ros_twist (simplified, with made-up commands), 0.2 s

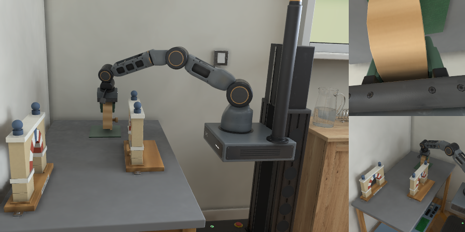R 636 -245 116, 0 -25 -97, 100 0 0, 44. Base. Camera 604 1374 510, -18 -95 -25, -98 17 5

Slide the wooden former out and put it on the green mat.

twist: {linear: {x: 0.035, y: -0.001, z: -0.035}, angular: {x: 0.00, y: 0.00, z: 0.00}}
gripper: {position: 0.034}
cmd_vel: {linear: {x: 0.000, y: 0.000}, angular: {z: 0.00}}
